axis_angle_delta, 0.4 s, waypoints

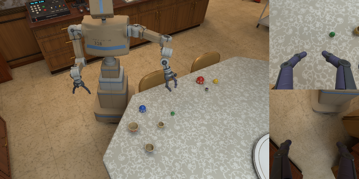R 433 -203 -4, 0 0 -100, 0 100 0, 126, tips 0 -74 146, 0 74 147. L 490 590 136, 36 35 -87, 69 -73 0, 43, tips 0 30 146, 0 -29 147. Base. Camera 1546 334 1191, -70 -4 -71, -4 100 -1

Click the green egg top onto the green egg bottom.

right position: -0.1 0.0 0.0; rotation: -0.88 -0.48 0.02 0.1; index: 0.0 0.0 0.0
left position: -0.1 0.0 0.1; rotation: -0.47 -0.82 -0.34 0.1; thumb: 0.0 0.0 0.0; index: 0.0 0.0 0.0
base: 1.7 -2.7 -0.1
